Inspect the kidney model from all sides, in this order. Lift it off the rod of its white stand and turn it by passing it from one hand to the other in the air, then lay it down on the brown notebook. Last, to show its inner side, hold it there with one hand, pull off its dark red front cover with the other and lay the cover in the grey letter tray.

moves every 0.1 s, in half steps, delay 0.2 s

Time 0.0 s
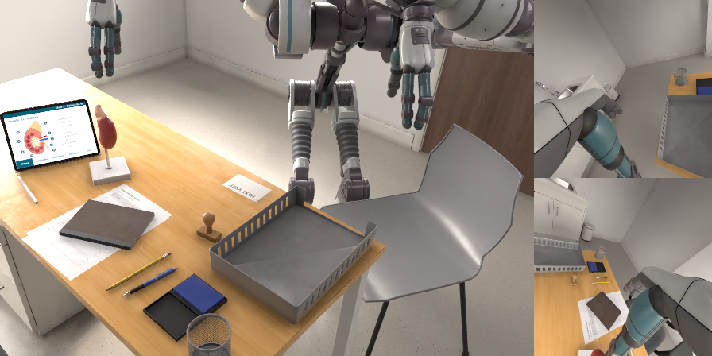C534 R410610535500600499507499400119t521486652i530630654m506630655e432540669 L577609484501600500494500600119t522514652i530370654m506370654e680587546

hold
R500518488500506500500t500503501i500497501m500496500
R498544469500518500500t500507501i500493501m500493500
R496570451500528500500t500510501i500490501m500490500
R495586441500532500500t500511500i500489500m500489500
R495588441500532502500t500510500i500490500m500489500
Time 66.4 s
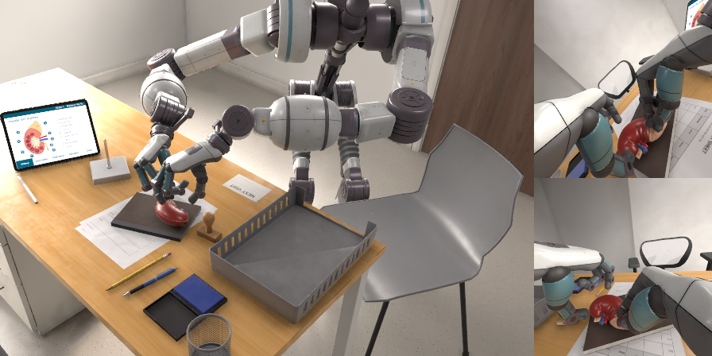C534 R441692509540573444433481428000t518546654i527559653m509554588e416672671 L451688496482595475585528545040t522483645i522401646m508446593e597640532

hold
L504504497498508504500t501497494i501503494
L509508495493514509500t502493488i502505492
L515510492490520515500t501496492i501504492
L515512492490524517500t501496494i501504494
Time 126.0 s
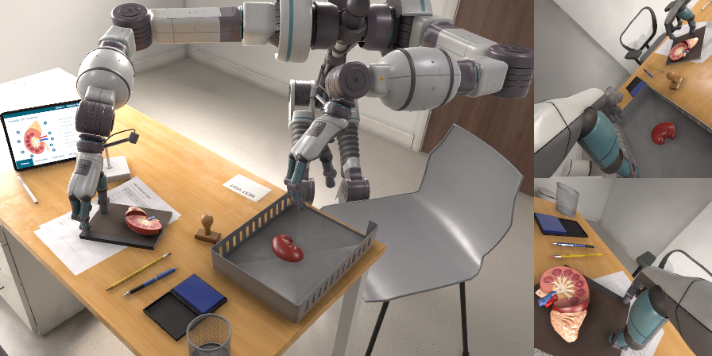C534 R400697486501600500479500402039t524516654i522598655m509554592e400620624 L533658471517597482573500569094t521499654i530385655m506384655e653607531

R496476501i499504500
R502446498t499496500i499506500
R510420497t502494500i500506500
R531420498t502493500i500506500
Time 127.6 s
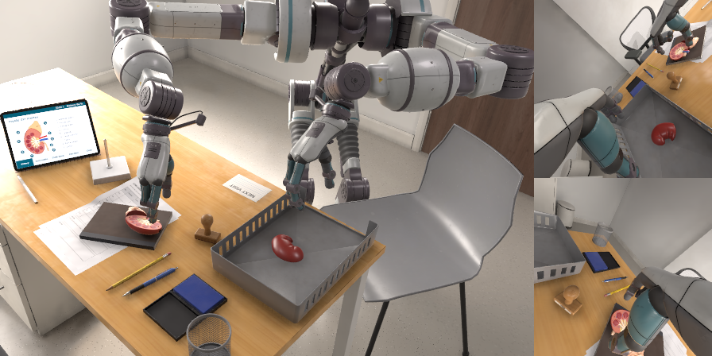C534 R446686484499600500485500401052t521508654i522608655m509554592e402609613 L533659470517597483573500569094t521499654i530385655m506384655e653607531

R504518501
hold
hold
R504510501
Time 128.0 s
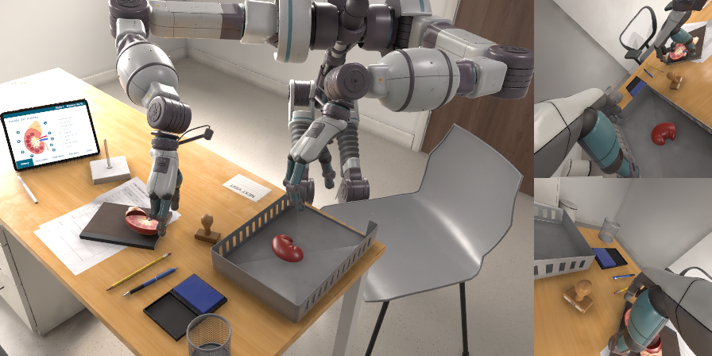C534 R448691483499600500485500401052t521508654i522608655m509554592e403609611 L533659470517597483573500569094t521499654i530385655m506384655e653607531

R510522501
R512528502
R508528501
R506526501
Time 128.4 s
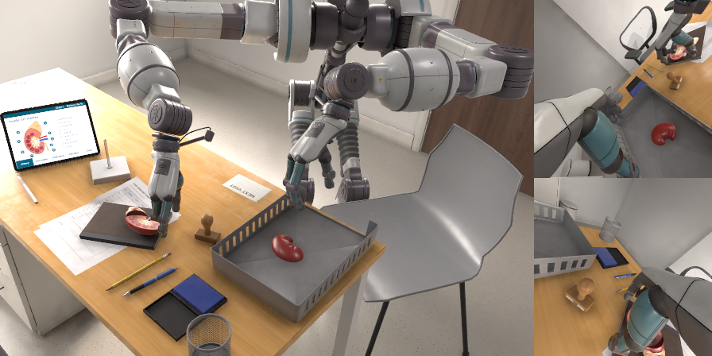C534 R449694484500600500485500401052t521508654i522608655m509554592e403608609 L533659471517597483573500569094t521499654i530385655m506384655e653607531

R502524500
R492514501
R482506502
R476500501500502500500
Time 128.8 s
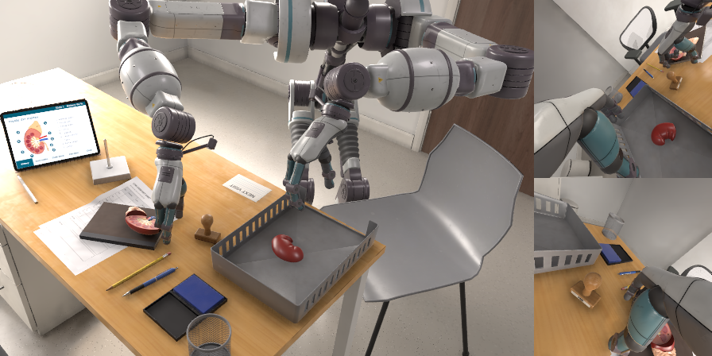C534 R450699484499600500485500401052t521508654i522608655m509554592e404608608 L533659471517597483573500569094t521499654i530385655m506384655e653607531

R474500501
R474500501500504500500
R474500501500504500500
R472500500500504500500
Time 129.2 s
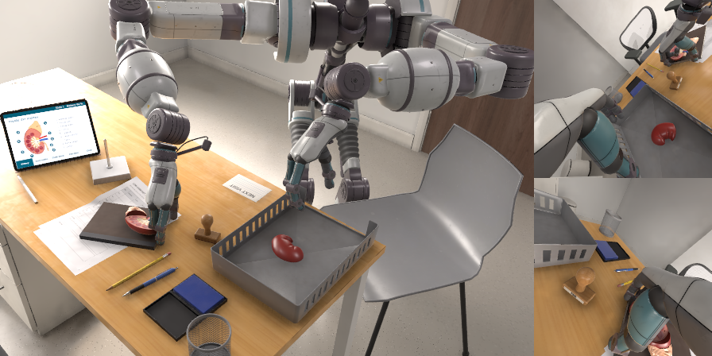C534 R444699484500600500483500401053t521508654i522608655m509554592e403610610 L533659471517597483573500569094t521499654i530385655m506384655e653607531

R472500500500504500500
R474500501500504500500
R476500501500504500500t500501499
R480502499500504500500i499500500
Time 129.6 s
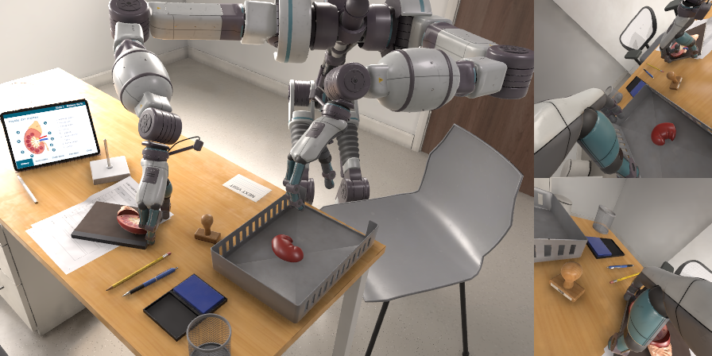C534 R439699484500600500480500402053t521508654i522608655m509554592e402611613 L533659471517597483573500569094t521499654i530385655m506384655e653607531

R484500500500504500500
R490500499
hold
Rt500499501
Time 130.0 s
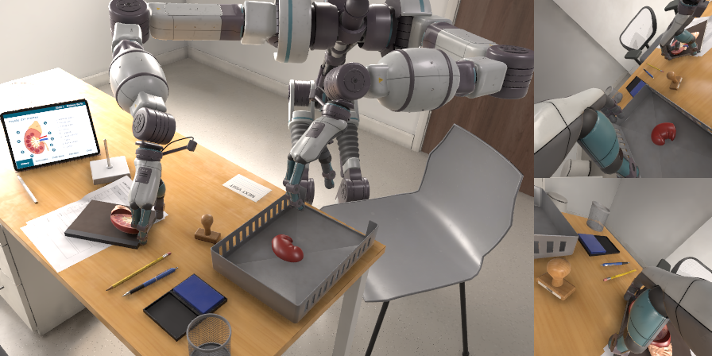C534 R436699484500600500478500402052t522509653i521608655m509554592e402612614 L533659470517597483573500569094t521499654i530385655m506384655e653607531

hold
R502498500
R508486499
R514468498
R516448498t500504500i501496500m500500499
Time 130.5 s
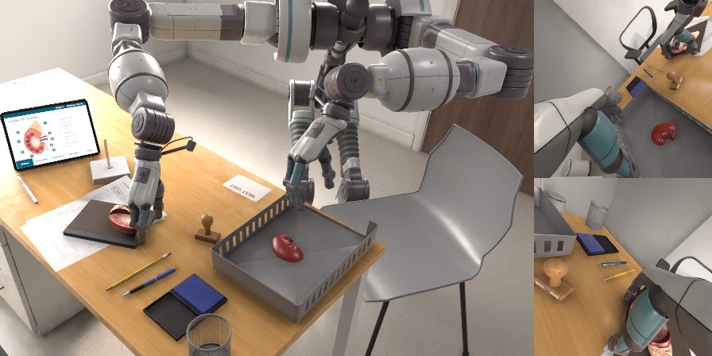C534 R436698484500600500478500402053t522508654i521608655m509554592e402612614 L533659470517597483573500569094t521499654i530385655m506384655e653607531

R512432500t500500499i501500500m500500501
R506416501t500502500i501498500m499500500
R502406500t500498500i500502500m500500501
R500412498
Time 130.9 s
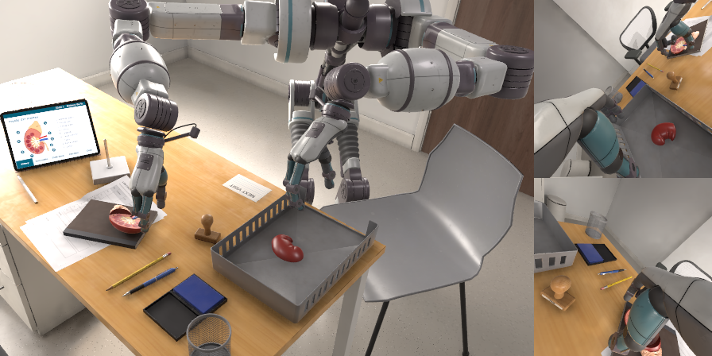C534 R438685484500600500478500402051t522509653i522606655m509554593e402611616 L533659470517597483573500569094t521499654i530385655m506384655e653607531

R500426498
R500442498
R500456500
R500476500
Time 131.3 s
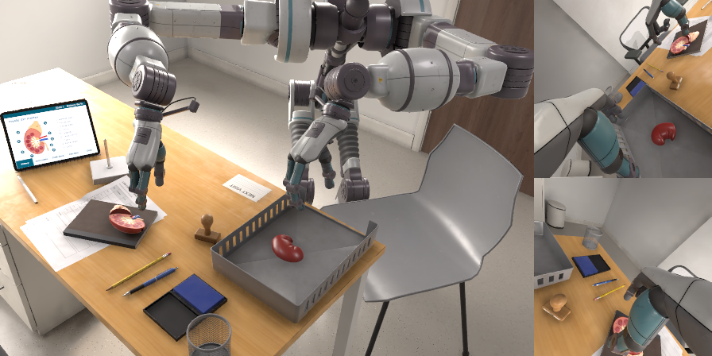C534 R438669483500600500478500402052t522508653i522607655m509554593e401610617 L533659470517597483573500569094t521499654i530385655m506384655e653607531

hold
hold
hold
hold
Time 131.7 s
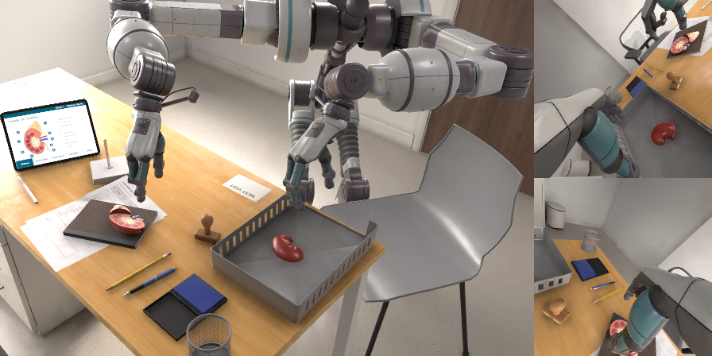C534 R438665484500600500478500402052t522508653i522607655m509554593e402609617 L533659470517597483573500569094t521499654i530385655m506384655e653607531

hold
hold
hold
hold
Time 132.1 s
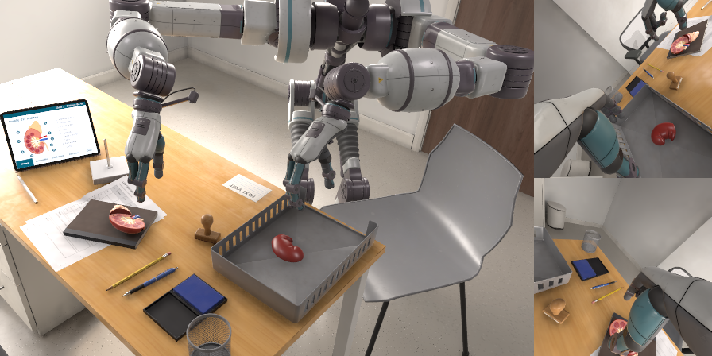C534 R438665484500600500478500402052t522508653i522607655m509554593e402609617 L533659471517597483573500569094t521499654i530385655m506384655e653607531

hold
hold
hold
hold
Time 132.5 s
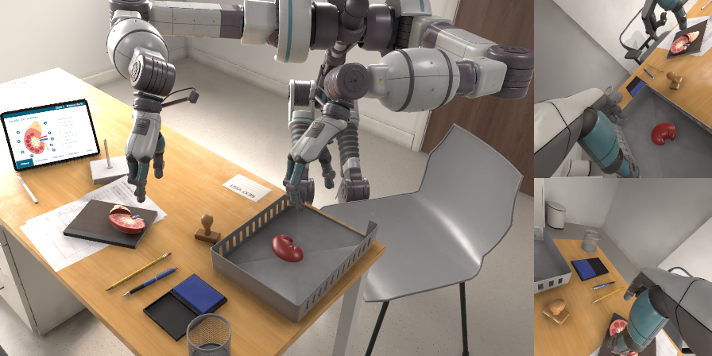C534 R438666484500600500478500402052t522508653i522607655m509554593e402609617 L533659470517597483573500569094t521499654i530385655m506384655e653607531

done
